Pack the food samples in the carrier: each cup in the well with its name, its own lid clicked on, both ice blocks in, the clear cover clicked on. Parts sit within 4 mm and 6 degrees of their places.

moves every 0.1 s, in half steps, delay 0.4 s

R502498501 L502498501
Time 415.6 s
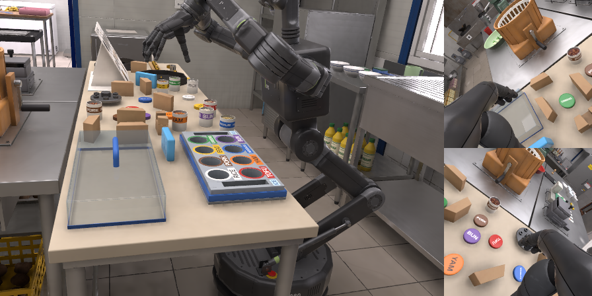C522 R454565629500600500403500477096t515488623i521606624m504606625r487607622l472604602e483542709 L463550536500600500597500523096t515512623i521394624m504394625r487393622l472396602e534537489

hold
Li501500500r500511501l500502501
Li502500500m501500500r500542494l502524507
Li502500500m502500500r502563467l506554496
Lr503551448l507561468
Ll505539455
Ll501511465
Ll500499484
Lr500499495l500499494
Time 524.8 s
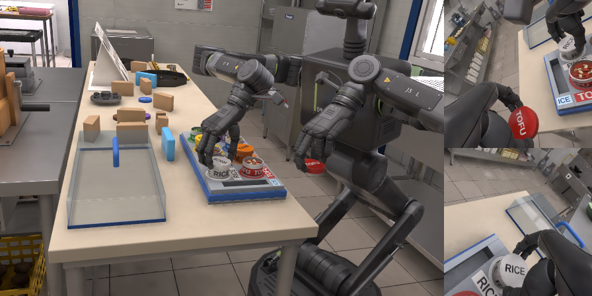C522 R505598468500600500421500438049t515514624i524579625m507578625r490543556l478542551e492553557 L557587450500600500581500559049t516486624i524422625m507421625r490457556l478458551e639557418

hold
hold
R501502503t501521497i499489499m500489498
R501506503t500501500i500500501m500499500
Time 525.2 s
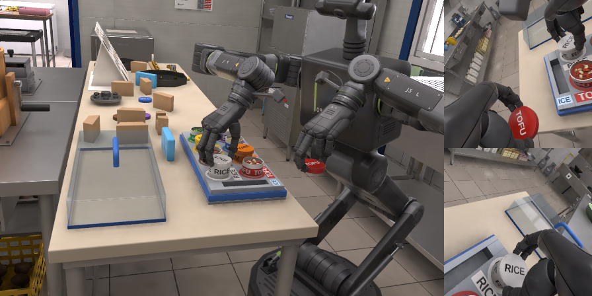C522 R506596468500600500421500438049t515514624i524579625m507578625r490543556l478542551e492551557 L558587450500600500581500559049t516486624i524422625m507421625r490457556l478458551e639557418

Rt500499500i500501500m500501500
R500496504t500499500i500502500m500502500 L497498505500502500500
R494474511500504500500t500499500i500502500m500502500 L482498516500508500500
R487454520500508500500t500498500i500502500m500502500 L463498530500516500500
R466450545500512500500t500493500i500508500m500508500r500499502l501498502 L445498547500524500500
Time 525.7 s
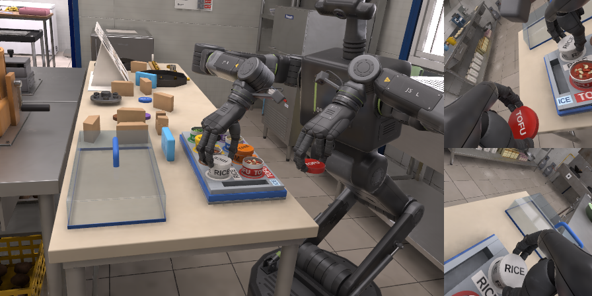C522 R505597468500600500421500438051t515513624i524579626m507579625r490543556l478542551e492552557 L557587450500600500581500559049t516486624i524422625m507421625r490457556l478458551e639557418

R447460572500516500500t500494500i499506500m500506500r500498506l501498503e481482560 L432498559500530500500
R433476589500520500500t500497500i499503499r500499505l500498506e477488581 L422498564500534500500
R432488593500520500500r500499503l500499504e479496584 L419498565499536502500
R432496593500520500500t500501500r500500502e483504586 L425500562499532502500
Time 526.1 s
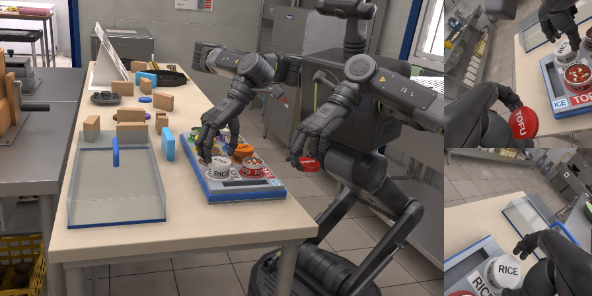C522 R504593470500600500420500440056t515511624i524582626m507581625r490543556l478542551e491550558 L554587453500600500584500554049t516486624i524422625m507421625r490457556l478458551e634557417

R433498594500522500500r500500502l501500502e488506585 L435502556499530502500
R433498594501522498500t500501500r500500502e493508585 L452506542500524500500
R432498593501520498500r500500502e498508583 L470510527502516501500
R432498593502520501500r500500502l500500502e502510585 L486508513501508503500
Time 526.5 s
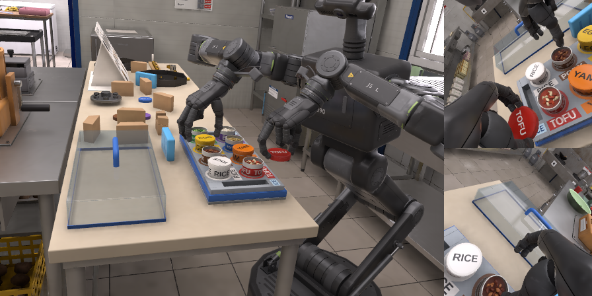C522 R491587486500600500413500451066t515506624i523587625m507587625r490541561l478539556e487547574 L538587465500600500595500533049t516486624i524422625m507421625r490457556l478458551e616557419

R433498591502520501500e506508581
R433498591502520501500e510508578 L502498501
R433498591500520500500r500499501e514506571 L502498501500500500500
R433498591500520500500
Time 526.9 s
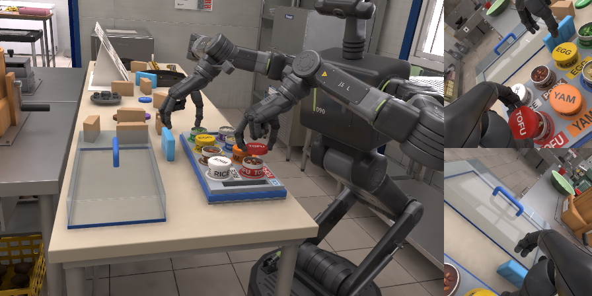C522 R477588506501600500406501465065t515506624i523587625m507587625r490541564l479539558e485549592 L527589474501600500599499516049t516486624i524422625m507421625r490457556l478458551e605558422

R432498593500522500500
R433498591500522500500
R432498593502522501500
R433496589502520501500
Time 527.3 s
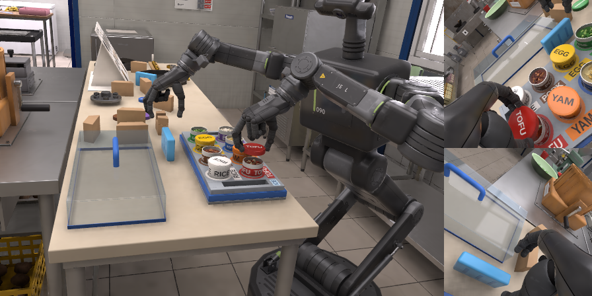C522 R462588525500600500402500479065t515506624i523587625m507587625r490541565l478539560e487550609 L526589475500600500599500515049t516486624i524422625m507421625r490457556l478458551e604559422

R433496589499520502500e520502543
R434496592499520502500
R434496592502520501500
R433498591502520501500 L503498499
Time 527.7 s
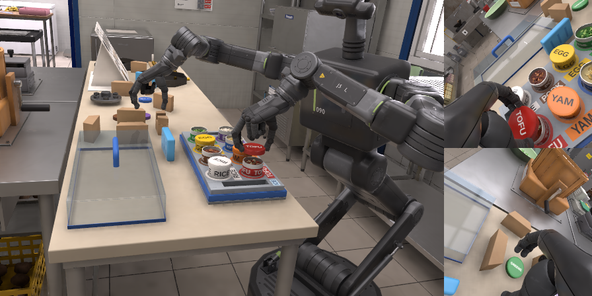C522 R447588544501600500400501495065t515506624i523587625m507587625r490540566l478539560e491553622 L526589475500600500599500515049t516486624i524422625m507421625r490457556l478458551e604559422

R434498587499520502500
R437496586499520502500
R440496581502520501500
R454498564502516501500e500494500
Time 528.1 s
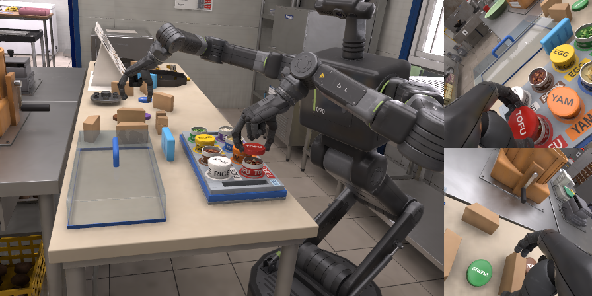C522 R433587564501600500400501509065t515506624i523587625m507587625r490540566l478539560e495554630 L526589475500600500599500515049t516486624i524422625m507421625r490457556l478458551e604559422

R468498546501510503500
R485494524499506502500
R496496507
hold
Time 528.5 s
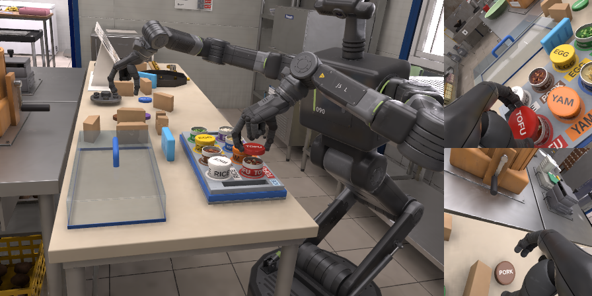C522 R419588582501600500403501523065t515506624i523587625m507587625r490540566l478539560e497555633 L526589475500600500599500515049t516486624i524422625m507421625r490457556l478458551e604559422

R503496499
hold
hold
hold
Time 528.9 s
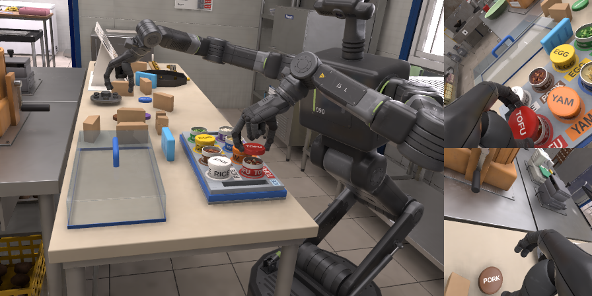C522 R414588588501600499404501528065t515506624i523587625m507587625r490540566l478539560e497554633 L526589475500600500599500515049t516486624i524422625m507421625r490457556l478458551e604559422

R505496496 L504498497
hold
L505498498
hold
R503496499 Li499520496m498521494
hold
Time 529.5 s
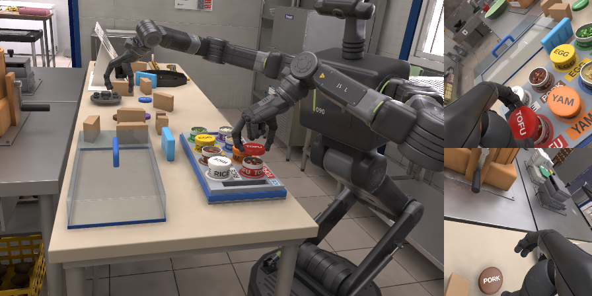C522 R414588588500600499404501528065t515506624i523587625m507587625r490540566l478539560e497554633 L526589474500600500599500515049t516486624i524422625m507421625r490457556l478458551e604559422

R503502499 L503504499
R504522500 L504518497
R504544500502500501500 L505532498
R504564500 L504536500
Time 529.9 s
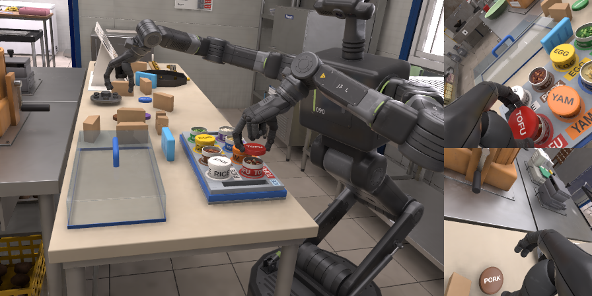C522 R414588588500600499404501528065t515506624i523587625m507587625r490540566l478539560e497554633 L527589474500600500599500515049t516486624i524422625m506421626r490457556l478458551e605559422

R504574500 L503532499
R504574500 L503528499
R504566500 L503522499e505506498
R503550499 L504520500
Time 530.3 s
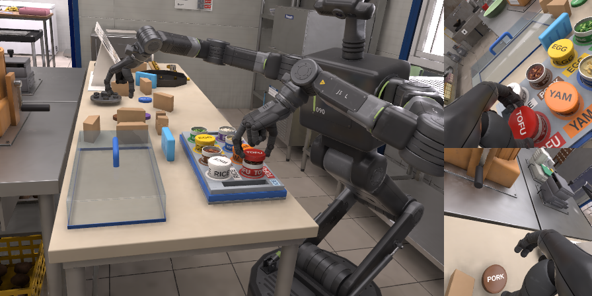C522 R415594587500600500404500528065t515506624i523587625m507587625r490540566l478539560e497556633 L527594474500600500599500514049t516486624i525422625m505422626r490457556l478458551e605561421

R502532501 L503520499
R501514498 L503520499
L504512500
L504494500
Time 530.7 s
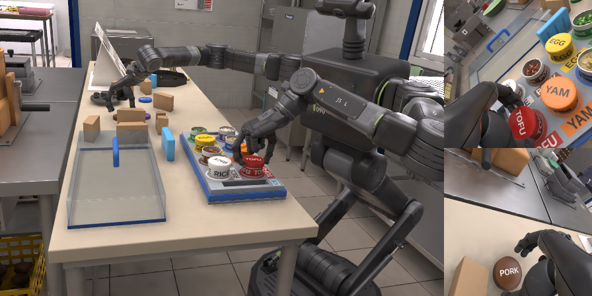C522 R415609588500600500404500528065t515506624i523587625m507587625r490540566l478539560e498560635 L527598474499600500599501515049t516486624i525422625m505422625r490457556l478458551e606564421

L504482500
hold
L504488502
hold
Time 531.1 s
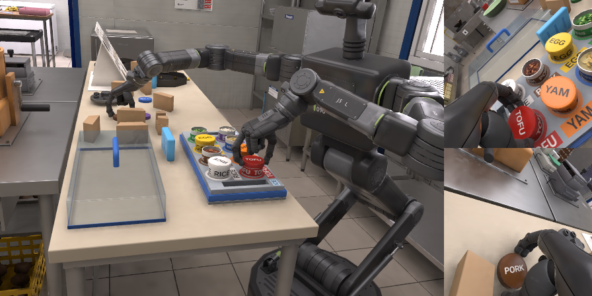C522 R415613588500600500404500528065t515506624i523587625m507587625r490540566l478539560e497561634 L527598474499600500599501515049t516486624i525422625m505422625r490457556l478458551e606564421

hold
hold
R503498499t500502500i500498500m500498500 L503502499t502465491i497518497m501518495
R503500499t500505500i500494500m500495500 L503506499t501485498i499507499m500508498
